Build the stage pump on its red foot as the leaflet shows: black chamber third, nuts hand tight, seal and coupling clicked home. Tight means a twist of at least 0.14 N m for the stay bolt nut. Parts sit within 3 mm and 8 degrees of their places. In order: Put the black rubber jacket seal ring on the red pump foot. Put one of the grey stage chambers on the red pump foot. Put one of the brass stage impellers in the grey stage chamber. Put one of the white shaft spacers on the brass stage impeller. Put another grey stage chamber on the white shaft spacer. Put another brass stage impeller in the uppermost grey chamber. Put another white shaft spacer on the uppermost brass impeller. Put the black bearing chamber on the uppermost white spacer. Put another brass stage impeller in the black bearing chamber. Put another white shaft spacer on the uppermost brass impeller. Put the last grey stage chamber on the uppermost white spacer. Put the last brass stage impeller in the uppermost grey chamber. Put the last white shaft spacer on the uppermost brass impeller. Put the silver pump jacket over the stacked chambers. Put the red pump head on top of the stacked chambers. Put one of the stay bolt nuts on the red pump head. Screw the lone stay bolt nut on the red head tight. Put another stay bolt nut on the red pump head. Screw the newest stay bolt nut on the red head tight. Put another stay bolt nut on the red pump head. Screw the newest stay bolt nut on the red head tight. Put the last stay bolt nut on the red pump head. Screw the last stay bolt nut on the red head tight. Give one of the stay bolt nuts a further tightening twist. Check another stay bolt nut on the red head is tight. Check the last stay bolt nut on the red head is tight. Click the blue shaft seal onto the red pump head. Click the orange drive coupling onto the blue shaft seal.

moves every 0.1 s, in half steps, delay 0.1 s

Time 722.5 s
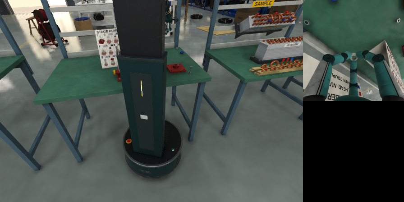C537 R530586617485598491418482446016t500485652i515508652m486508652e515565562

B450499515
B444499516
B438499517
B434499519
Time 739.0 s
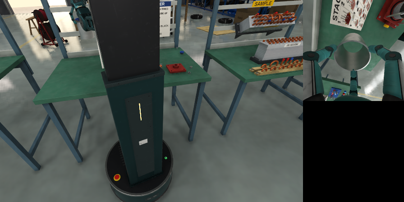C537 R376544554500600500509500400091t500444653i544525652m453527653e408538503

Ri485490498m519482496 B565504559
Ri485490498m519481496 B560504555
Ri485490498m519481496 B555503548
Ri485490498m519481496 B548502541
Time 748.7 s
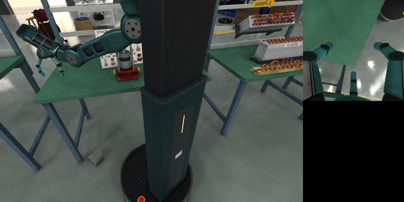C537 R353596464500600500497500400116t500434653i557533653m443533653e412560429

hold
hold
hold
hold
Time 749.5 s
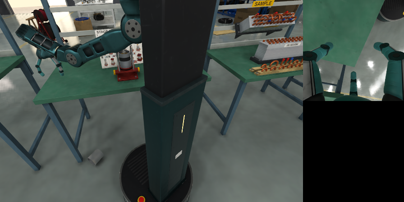C537 R352596463500600500498500400116t500434653i557533653m443533653e412560429

R498500498 B502500529
B502500536
B502500543
B502500550
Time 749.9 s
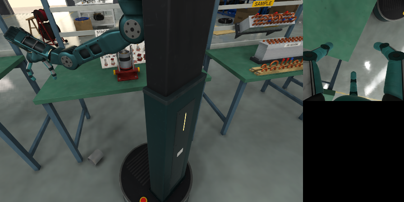C537 R346596450500600500507500400116t500434653i557533653m443533653e409560422

R500500498 B503500555
B504500561
B504500566
B504500571
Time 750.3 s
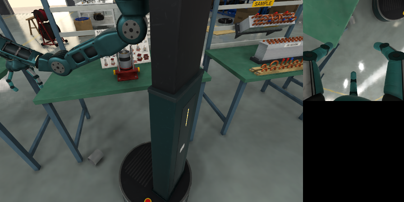C537 R338596423500600500523500403116t500434653i557533653m443533653e404560408

B503500574
R500498498 B504500578
B504500581
B505500584
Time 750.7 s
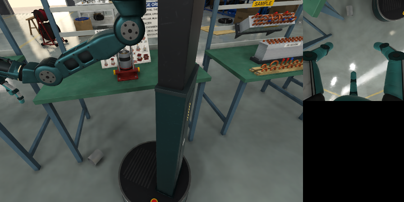C537 R333596388500600500544500410116t500434653i557533653m443533653e402560388

B504500586
B505500586
B505501587
B505500587
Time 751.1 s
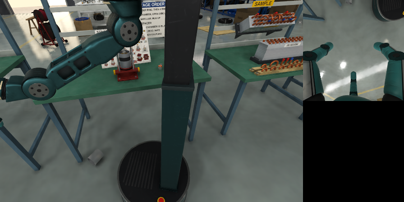C537 R338596348500600500565500424116t500434653i557533653m443533653e405560365

B504501586
R500500500 B504501584
B504501582
B504501578
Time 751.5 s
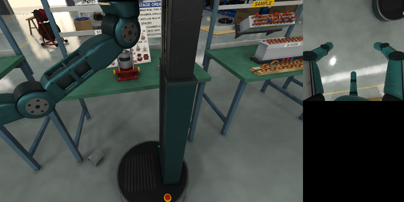C537 R353596310500600500582500443116t500434653i557533653m443533653e413560343

B504500576
B504500571
B504500566
R500500502 B504500561
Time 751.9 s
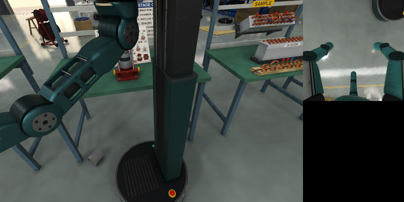C537 R373596281500600500592500462116t500434653i557533653m443533653e425560326

B503500556
B502500551
B502500544
B502500537
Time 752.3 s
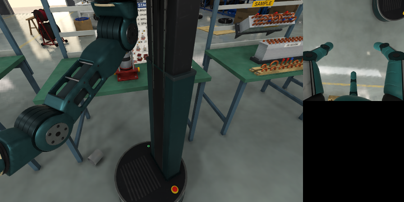C537 R392596263500600500597500477116t500434653i557533653m443533653e436560315

R498500502 B502500530
B501500523
B501500515
R498498502 B500500507
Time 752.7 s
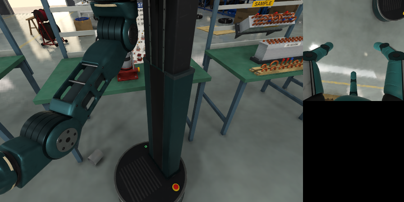C537 R402596255500600500599500485116t500434653i557533653m443533653e443560310

B502500498
B507500486
B515500472
R494504501 B522499458
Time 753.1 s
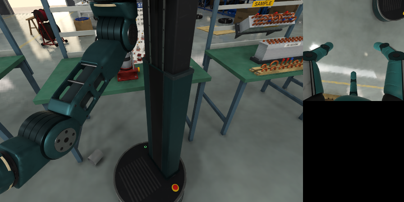C537 R398595256500600500599500484116t500434653i557533653m443533653e442560310

B528499445
B533498436
R498500502 B537498429
B539497424
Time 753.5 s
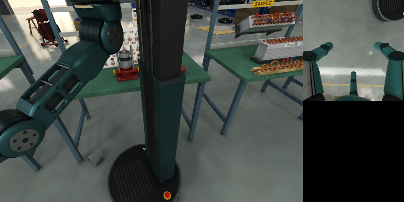C537 R366596267500600500595500468116t500434653i557533653m443533653e420560313

B540497422
R498500502 B540497424
B538497429
B535498434
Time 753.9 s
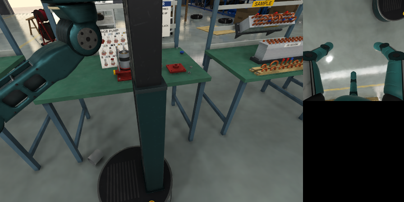C537 R325596291500600500585500447116t500434653i557533653m443533653e389560323

B530498443
B525499453
R504498499 B518499466
B511499479
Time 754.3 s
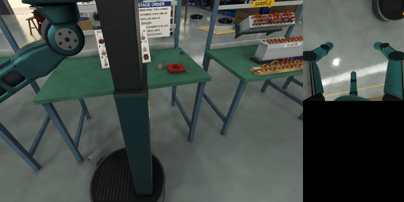C537 R300596313500600500576500434116t500434653i557533653m443533653e366560336

R505498497
R505498497
hold
hold
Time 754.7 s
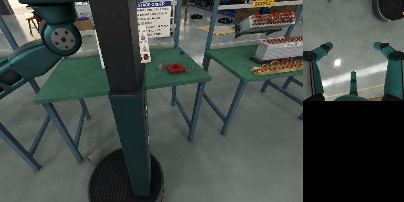C537 R297596316500600500574500433116t500434653i557533653m443533653e362560338

R498500500
hold
hold
hold
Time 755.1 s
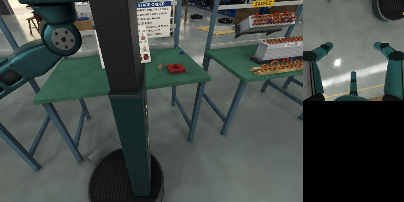C537 R297596316500600500574500433116t500434653i557533653m443533653e362560338

B500500500
R500504500
R500512500e500510500
R500518500e500520500
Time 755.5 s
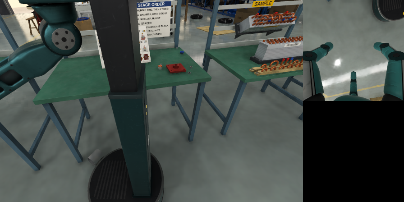C537 R297596316500600500574500433116t500434653i557533653m443533653e362560338

R500524500e500526500
R500528500e500530500
R500536500e500536500
R500544502e500542500
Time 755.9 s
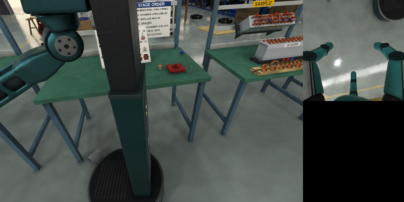C537 R297602316500600500574500433116t500434653i557533653m443533653e362565338

R500548500e500544500
R500550500e502546500
R500548500e500544500
R500542500e500542500
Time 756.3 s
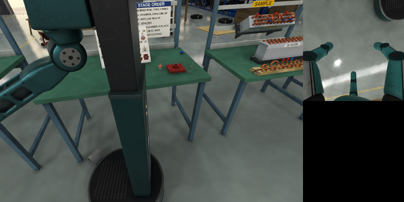C537 R297613316500600500574500433116t500434653i557533653m443533653e362575338

R500538500e500540500
R500538500e500540500
R500540500e500540500
R500540500e500540500
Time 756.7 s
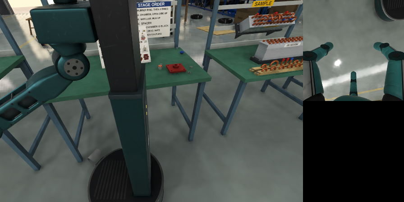C537 R297621316500600500574500433116t500434653i557533653m443533653e362583338

R500538500e500540500
R500540500e500540500
R500540500e500540500
R500540500e500540500
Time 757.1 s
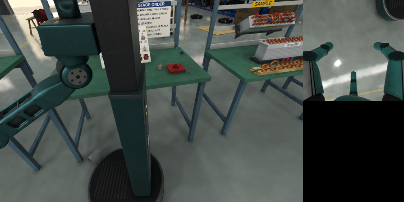C537 R297630316500600500574500433116t500434653i557533653m443533653e362592338

R500538500e500540500
R500538500e500540500
R500540502e500540500
R500540502e500540500
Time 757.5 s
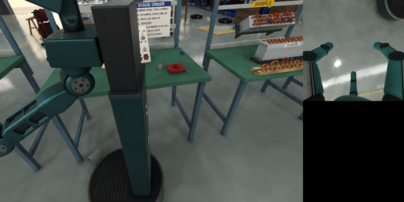C537 R297638316500600500574500433116t500434653i557533653m443533653e362600338

R500540500e500540500
R500540500e500540500
R500540500e500540500
R500540500e500540500
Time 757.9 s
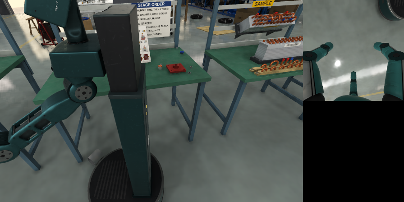C537 R297647316500600500574500433116t500434653i557533653m443533653e362609338

R500540500e500540500
R500540500e500540500
R500540500e500540500
R500540500e500540500
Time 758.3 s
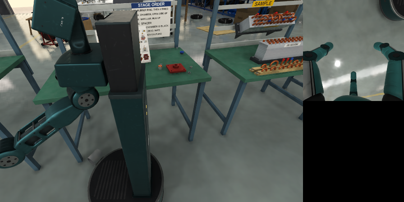C537 R297655316500600500574500433116t500434653i557533653m443533653e362617338

R500538500e500540500
R500538500e500540500
R500540500e500540500
R500540500e500540500
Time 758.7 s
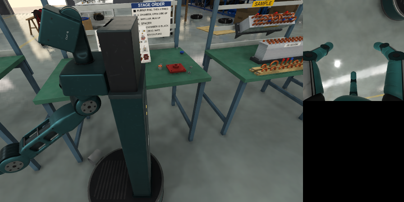C537 R297664316500600500574500433116t500434653i557533653m443533653e362626338

R500542500e500542500
R500542500e500542500
R500540500e500542500
R500542500e500542500
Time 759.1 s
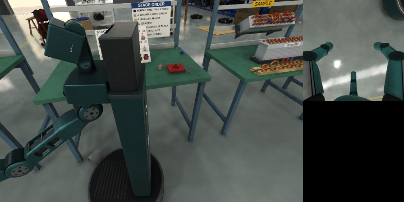C537 R297673316500600500574500433116t500434653i557533653m443533653e362635338

R500540500e500542500
R500542500e500542500
R500542500e500542500
R500542500e500542500
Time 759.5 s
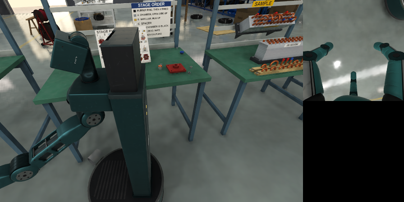C537 R297681316500600500574500433116t500434653i557533653m443533653e362644338

R500542500e500542500
R500542500e500542500
R500538500e500540500
R500532500e498538500
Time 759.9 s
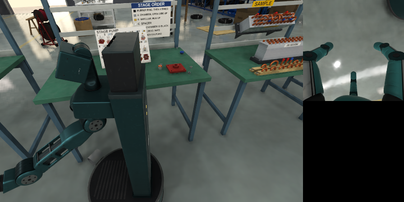C537 R297690316500600500574500433116t500434653i557533653m443533653e362653338

R500524500e498532500
R500516500e498520500
R500510500e500510500
hold
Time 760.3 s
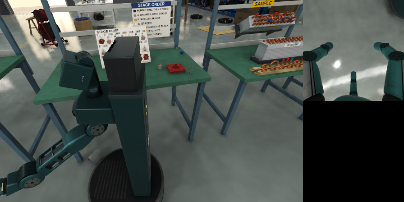C537 R297695316500600500574500433116t500434653i557533653m443533653e362659338

hold
hold
R500512510500508500500
R498524522500518502500
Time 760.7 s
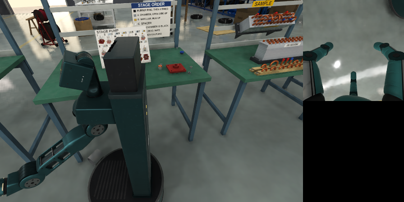C537 R297695316500600500574500432116t500434653i557533653m443533653e362659338

R494544540499534506500
R493562556499548508500
R494580572498562510500
R494590584498570512500
